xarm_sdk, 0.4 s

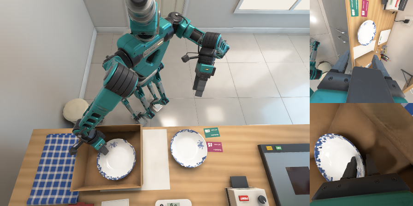R 259 -536 39, 33 -12 -94, -93 -19 -31, 30. L 423 -51 247, 36 -53 -77, 43 -63 64, 70. Camera 492 -421 805, -27 31 -91, 72 69 2
right.set_servo_cartesian([259.1, -536.0, 38.8, -161.9, -10.1, -82.0])
right.set_gripper_position(267)
left.set_servo_cartesian([423.0, -50.5, 247.5, 140.1, 0.3, 34.0])
left.set_gripper_position(635)

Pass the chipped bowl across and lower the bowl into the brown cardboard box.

right.set_servo_cartesian([248.5, -532.2, 81.0, -162.0, -10.1, -82.0])
left.set_servo_cartesian([423.0, -50.4, 247.3, 140.1, 0.3, 34.0])
